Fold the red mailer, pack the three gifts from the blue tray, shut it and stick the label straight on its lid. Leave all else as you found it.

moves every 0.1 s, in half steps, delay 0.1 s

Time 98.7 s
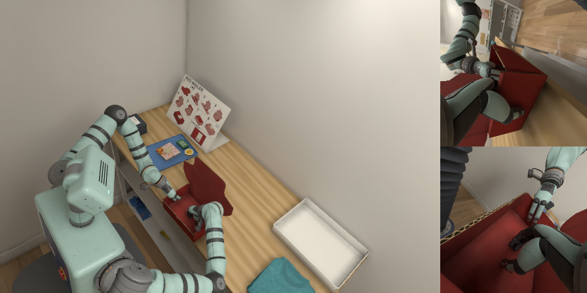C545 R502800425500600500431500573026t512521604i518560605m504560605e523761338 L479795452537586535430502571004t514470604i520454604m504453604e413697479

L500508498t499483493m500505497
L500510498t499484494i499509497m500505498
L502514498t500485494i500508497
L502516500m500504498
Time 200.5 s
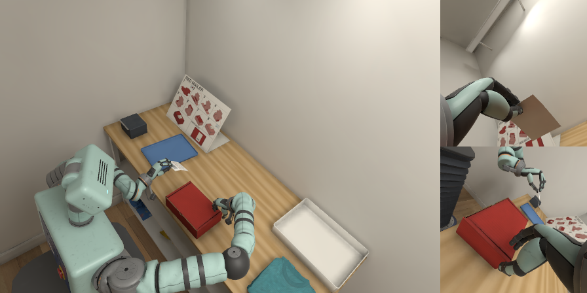C545 R530774420500600500431500573037t513514605i518564605m504564605e534709337 L472756465568537563485591463000t513466604i517457605m503454604e379763474

L560508421498500498500
L560506421498500496500
L560506421498500496500
L558508422498498498500e575524430
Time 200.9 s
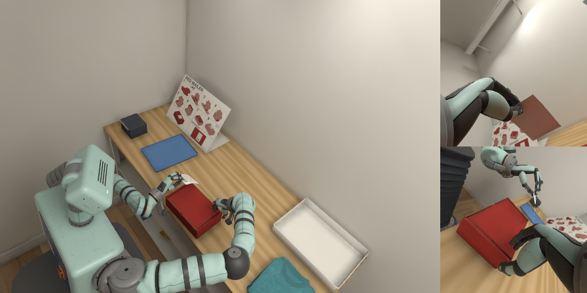C545 R530774420500600500431500573037t513514605i518564605m504564605e534709337 L486758448568537564487591461000t513466604i517457605m503454604e397777459

L556508424496498498500e571514432
L548504435
L535502450498502498500
L519500472
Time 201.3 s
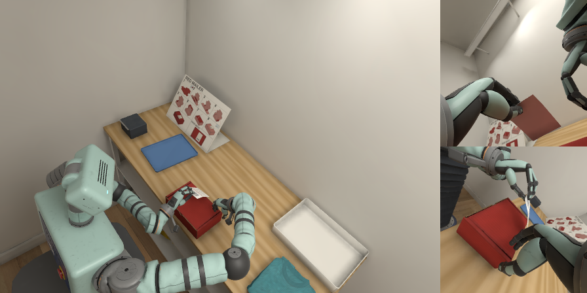C545 R530774420500600500431500573037t513514605i518564605m504564605e534709337 L498760432567537564489590459000t513466604i517457605m503454604e412782443

L505500489
hold
hold
hold
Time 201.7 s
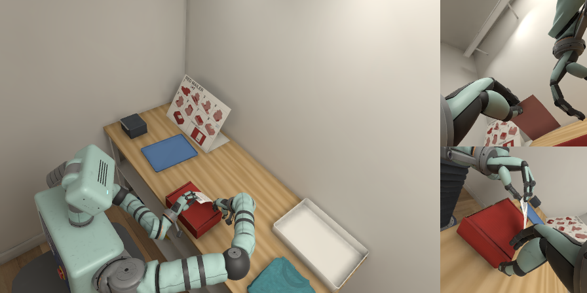C545 R530774420500600500431500573037t513514605i518564605m504564605e534709337 L501761428568537563490590458000t513466604i517457605m503454604e415782440

L498496500
hold
hold
L496498502
R494496503 L494500505
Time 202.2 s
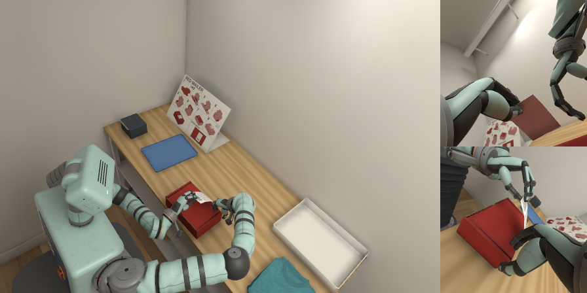C545 R530774420500600500431500573037t513514605i518564605m504564605e534709337 L501760428568537563489590458000t513466604i517457605m503454604e415782440

hold
hold
hold
L496500498500502500500
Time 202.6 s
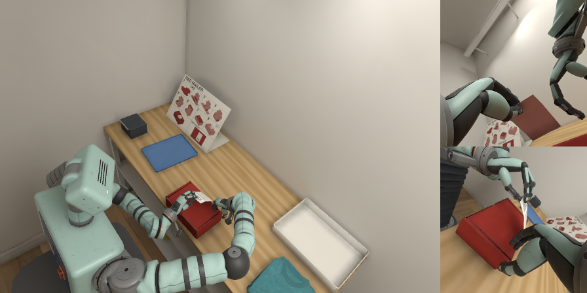C545 R530774420500600500431500573037t513514605i518564605m504564605e534709337 L501761429568537563489590458000t513466604i517457605m503454604e414782440

L492506499502504500500
R498498500 L488512497502510502500
L488518497502512502500
L488518499502510502500
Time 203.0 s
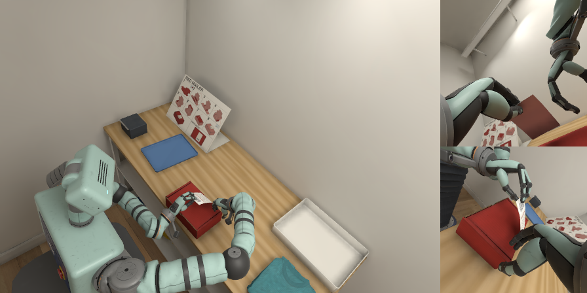C545 R530774420500600500431500573037t513514605i518564605m504564605e534709337 L500763428571537560486591460000t513466604i517457605m503454604e412782443

L490516499502508502500
L492514497
R496496500 L493514495
R489498509 L491516491e498502500
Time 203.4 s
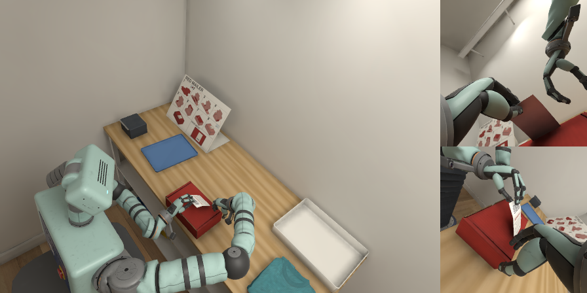C545 R530774420500600500431500573037t513514605i518564605m504564605e534709337 L498767428573537557484591462000t513466604i517457605m503454604e409781446

R478502520e498520518 L487518489
R462506538e495532529 L485522490
R449510552e491530545 L487524489
R444512558 L487526491
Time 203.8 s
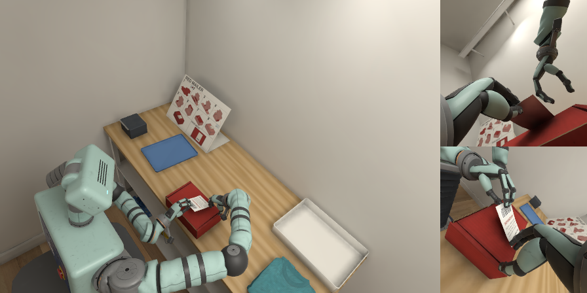C545 R524776427500600500431500573037t513514605i518564605m504564605e533712341 L496772426573537557484591462000t513466604i517457605m503454604e408783445

R445512556 L489526491
R454514545 L491522493
R467518532 L491516495
R480518518 L496510496
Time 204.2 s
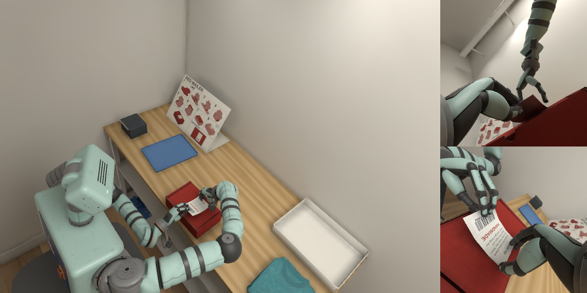C545 R514780438500600500431500573037t513514605i518564605m504564605e530716352 L494778424573537557484591462000t513466604i517457605m503454604e406785443

R489514507
R494506501 L498498498
R496502498
R491498493
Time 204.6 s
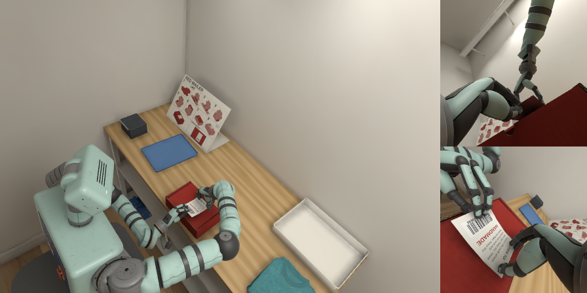C545 R512781440500600500431500573039t512512605i518564605m504564605e528717355 L494779424573537557484591462000t513466604i517457605m503454604e405785442

R484494486t500503499
R480494480
R480500480t500501500
R484506486
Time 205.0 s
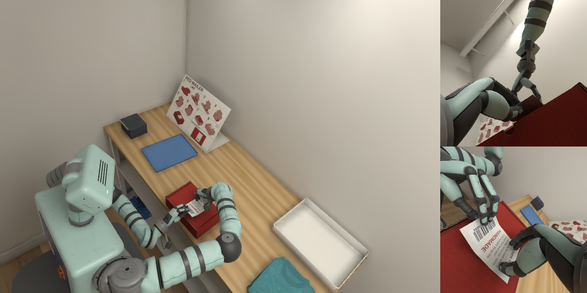C545 R509781437500600500431500573037t513515604i518564605m504564605e529716352 L494779424573537557484591462000t513466604i517457605m503454604e405785442

R491508493
R496508496t501499500
R498510496
hold
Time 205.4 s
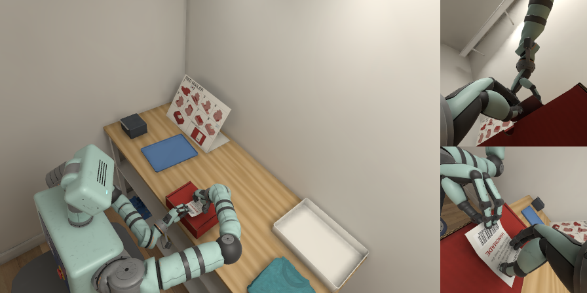C545 R507782436500600501431500573037t511514604i517564605m504564605e530716351 L494779424573537557484591462000t513466604i517457605m503454604e405785443

Rt503500501m500501501
hold
Rt504500501i500501501
hold
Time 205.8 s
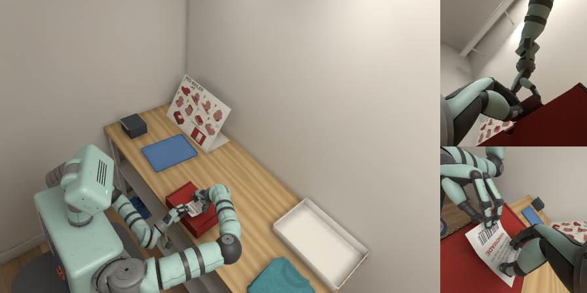C545 R507782436500600501431500573037t511515604i518564605m504564605e530716351 L494779424573537557484591462000t513466604i517457605m503454604e405785443

hold
Rt504499500i501501500
hold
Rt505499500m499502500
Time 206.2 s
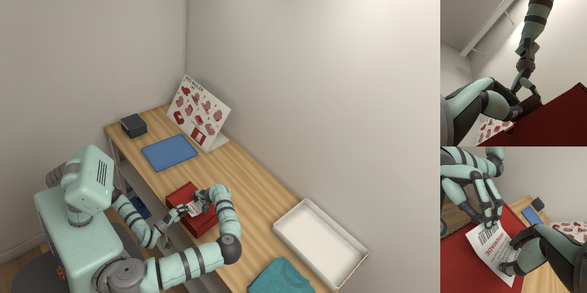C545 R507782436500600501431499573037t512515604i518564605m504564605e530716351 L494779424573537557484591462000t513466604i517457605m503454604e405785443

L500498498
Ri500502501m499502501
hold
hold
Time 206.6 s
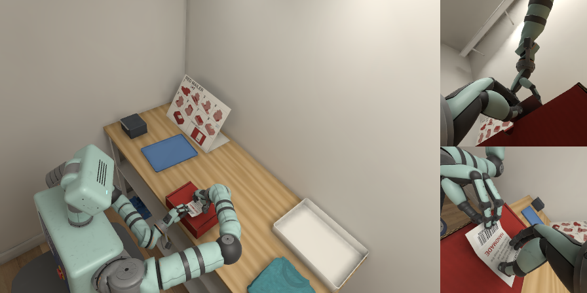C545 R507782436500600501431499573037t514514604i518564605m503564605e530716351 L494780424573537557484591462000t513466604i517457605m503454604e405785442

L498494500t500499500i500501500
Rt501500500 L498490500t501500500i500501500m500500501
Ri501502500m501502501 L500488498t500501500i500499500m500499500
Rt500500501 L498488498t500501500i500498500m500498500
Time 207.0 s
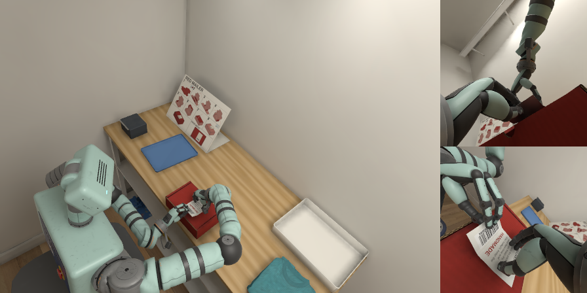C545 R507782436499600501431499573037t515514604i518564606m503564605e530716351 L494779424573537557484591462000t512467604i517457605m503454605e405785443

Rt499500501 L498490498t501502500i500497500m500497500
L498492500t501502500i500496500m500496500
Rt498499500i500502500m500501500 Lt501507500i500491500m500494500
Lt501508499i500491500
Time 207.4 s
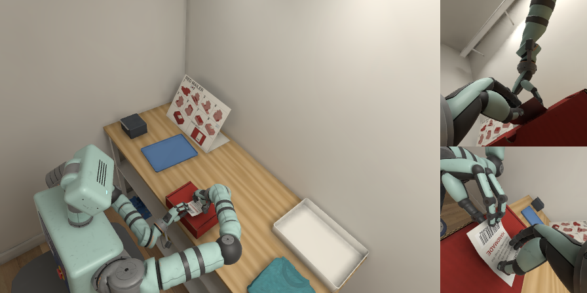C545 R507782436500600501431499573037t515515605i518564606m503565606e530716351 L494777424573537557484591462006t512471604i517454605m503451605e405785442

R498510498t498499500 Lt501507499
Rt497499500 Lt501505499
Lt501503500m500499501
hold
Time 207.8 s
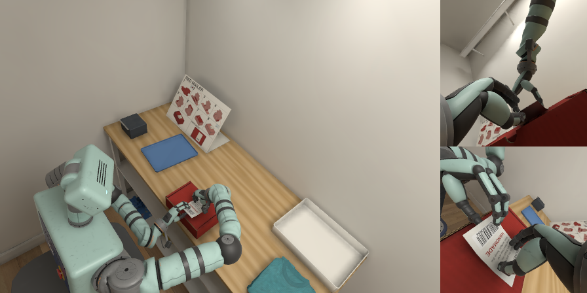C545 R507782435500600500431500573038t514514605i518564605m503565605e530716351 L494777424573537557484591462021t512479604i517446605m503447605e405785443

Rt497499500 Lt501500500
Rt496500500m501501501 L496496496t502498501
Rt496500499 L493496493
L489494489t501497501
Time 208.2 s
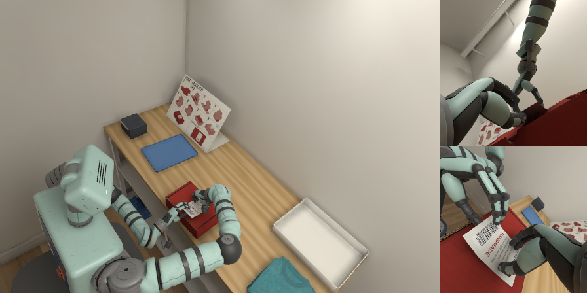C545 R507782435500600501431500573038t513514605i518565605m503565605e530716351 L493777423573537557484591462021t513480604i517446605m503446605e405785442

L482492486t499497500
L477488488t499497500
Rm500501501 L471484495
Ri499500500 L461478508e474502517
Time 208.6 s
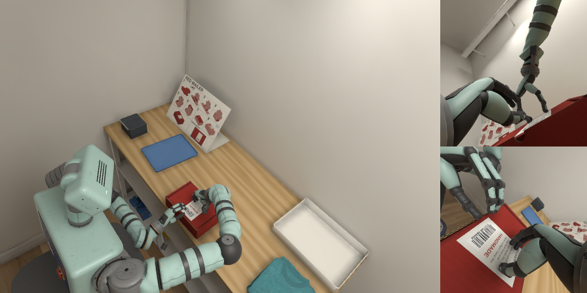C545 R507782436500600501431499573039t512514604i518566605m504564605e530716351 L489775421573537557484591462018t513477605i517446605m503446605e402787440

Re499500506 L452472523e465496532
Rt499500501i500499500 L448468544e454488545
Rt501505500i500496499m500499500 L446468562e448478560
Rt501509499i500494499m500497499 L448468580e446462576
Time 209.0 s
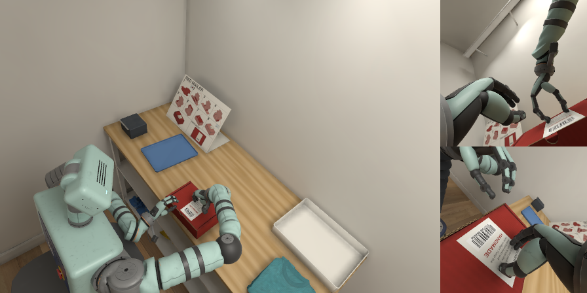C545 R507782436500600501431499573038t512514604i517565605m503564605e530715351 L479769427573537557483591462017t513476605i517446605m503446605e394786447

L453470589e444446584
Rt501507499m500498500 L459472587e448440578
Rt501505500i500500501m500500501 L463476574e454442565
Rt501502501i500502501m500501501 L475484549
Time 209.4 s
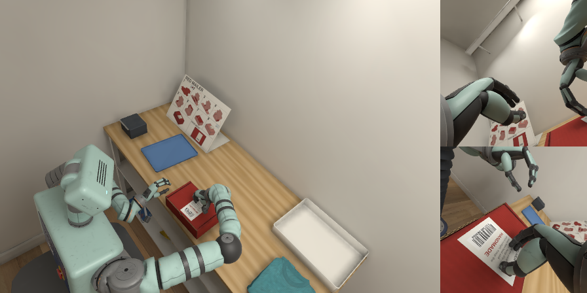C545 R507782435500600500431500573032t512517604i517560604m504562604e530715351 L469763445573537557483591462017t513476605i517446605m503446605e382775464

Rt500501501m500502501 L489490525
Rt501500500i500504500 L495494511
hold
Rt500499500
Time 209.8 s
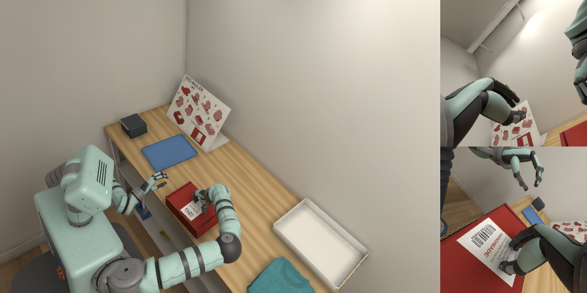C545 R507782436500600500431500573032t512517604i517561605m503562605e530715352 L466762451573537557484591462017t513476605i517446605m503446605e377769470

hold
Rm500502501
hold
L500500498
L502500498
hold
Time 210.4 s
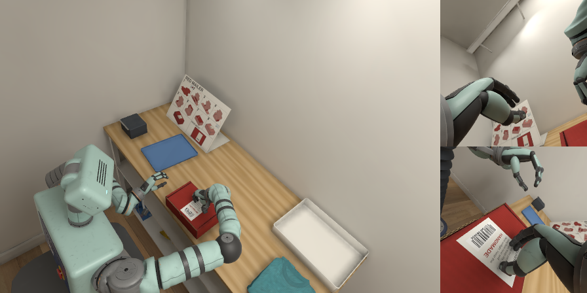C545 R507782436500600500431500573033t512516604i517563605m504561604e530715352 L466762451573537557484591462017t513476605i517446605m503446605e377769469

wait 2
R500504498m500503501 Lt500505500i500495500m500494500
R498500496 Lt500511500i500489500m500489500
R493494491t500499500i500501500 Lt500516500i500485500m500485500
R486490483 Lt500518500i500482500m500484500
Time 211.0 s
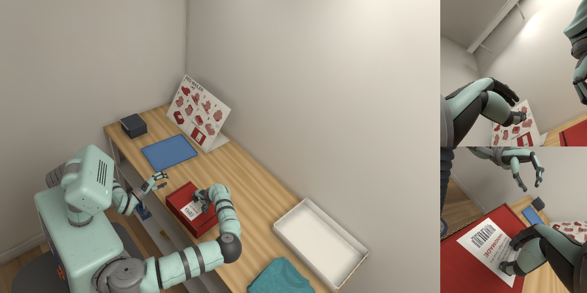C545 R507782436500600500431500573034t512516604i517563605m503562605e530715351 L467762451573537557484591462026t513480605i517441605m503441606e378769469

R480494480t500498500 Lt500519500i500482500m500482500
R480502480 Lt500519499i500485500m500481500
R487506487 L498498498t500515498i500486498m500485499
R493506493 Lm500491499
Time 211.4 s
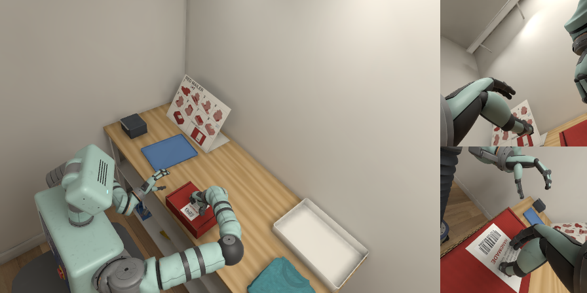C545 R504781432500600500431500573037t512515604i517564605m503564605e531713349 L467762451573537557484591462070t513502605i517419606m503420606e378769469

R495500494
R495494494 Li500499500
R489492489t501500500
R482492482
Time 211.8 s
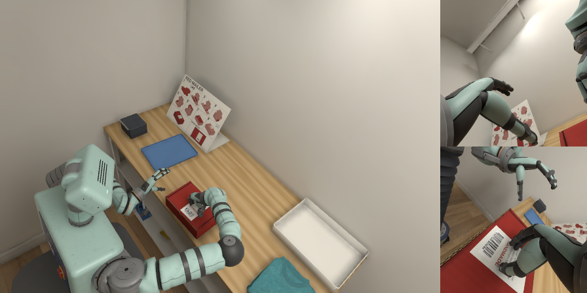C545 R503782431500600500431500573037t512514604i517564605m503564605e531713348 L467762451573537557484591462081t513510603i517411604m503411605e377769469

R482498482
R484506486
R491506491
hold
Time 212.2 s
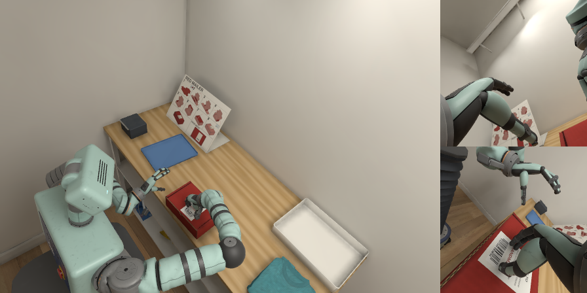C545 R499782428500600500431500573037t513514604i517564605m503564605e532711346 L466762451573537557484591462081t513511603i517411604m503411605e377769469

R495496494
R491490491
R484490486e500484496
R482496482
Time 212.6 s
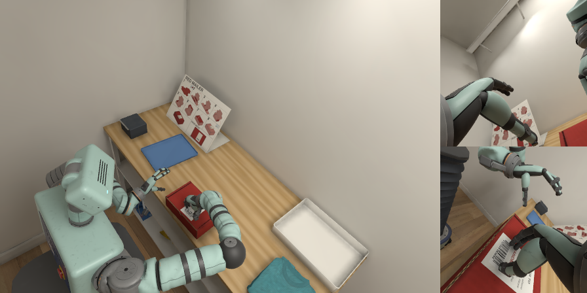C545 R498781427500600500431500573037t513514604i517564605m503564605e532711345 L467762451573537557484591462081t513511603i517411604m503411605e377769469

R484504486
R489508491
R495502494
R498494496
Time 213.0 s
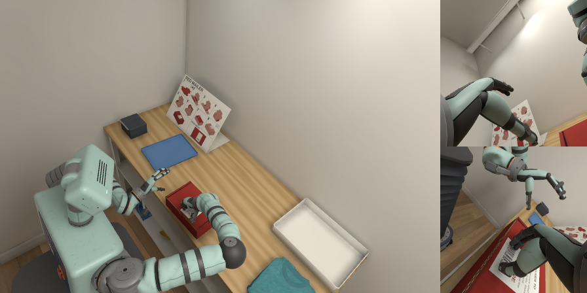C545 R495782424500600501431500573037t513514604i517564605m503564605e532709345 L466762451573537557484591462081t513511603i517411604m503411605e377769469

R498484498
R498476498
R500480498
R500488498
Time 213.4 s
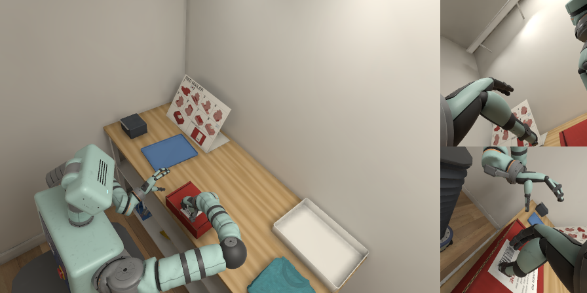C545 R495780424500600500431500573037t513514604i517564605m503565605e532707344 L467762451573537557484591462081t513511603i517411604m503411605e377769469

hold
R498496498
hold
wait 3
R500498498
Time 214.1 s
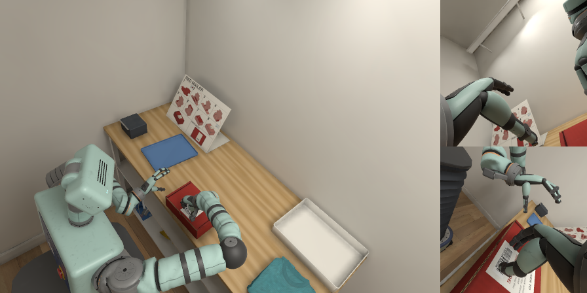C545 R495778424500600500431500573037t513514604i517564605m503565605e532706344 L467762451573537557484591462081t513511603i517411604m503411605e377769469

L498496498
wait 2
R511490487t500497501i500504501m500503500
R525482473t500491501i500509501m500509500
R544474455t500486500i500514500m500514500
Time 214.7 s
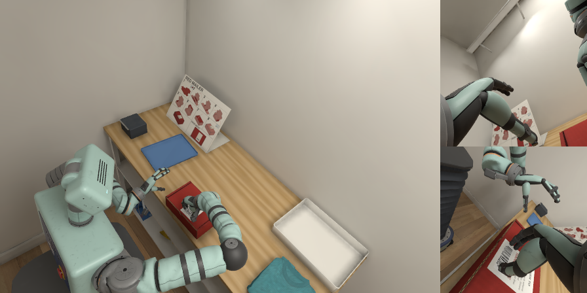C545 R497777422500600500431500573041t513513605i517566605m503566605e532706342 L466762451573537557484591462081t513511603i517411604m503411605e377769469

R560466439t500483500i500517500m500517500e509486433
R571458432t500483498i500517498m500517499e506484421
R573456430e502490421
R567460433
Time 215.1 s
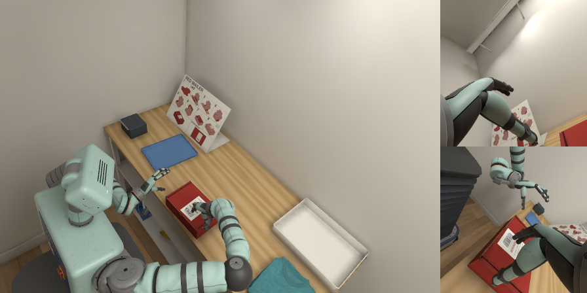C545 R511770410500600501431499573080t513494604i518586605m503586605e534704327 L466762451573537557484591462081t513511603i517411604m503411605e377769469

R558464442m500502500
R540474460
R524486477
R509492491
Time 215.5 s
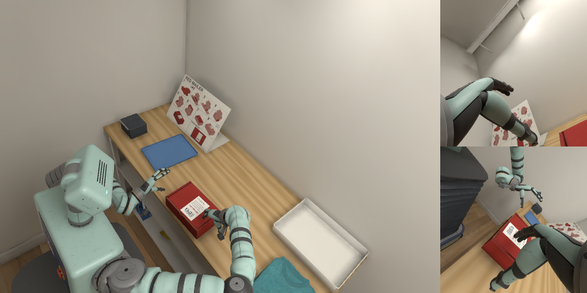C545 R522764399500600501431499573081t513490603i518589604m503589605e533702314 L466762451573537557484591462081t513511603i517411604m503411605e377769469

hold
hold
hold
hold
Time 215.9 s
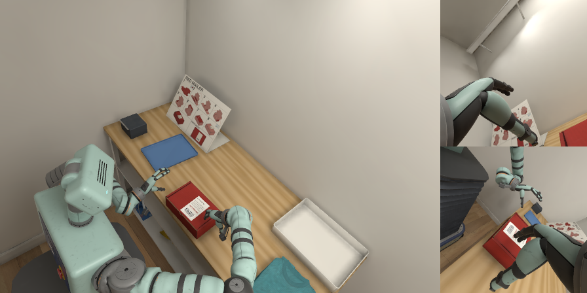C545 R523763398500600500431500573081t513490603i518589604m503589605e533702313 L466762451573537557484591462081t513511603i517411604m503411605e377769469

hold
hold
hold
hold
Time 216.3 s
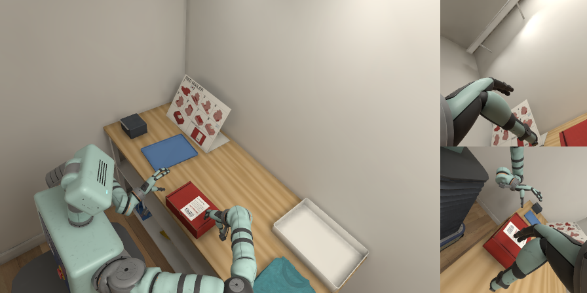C545 R523763398500600500431500573081t513490603i518589604m503589605e533702313 L466762451573537557484591462081t513511603i517411604m503411605e377769469

hold
hold
hold
hold
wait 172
done
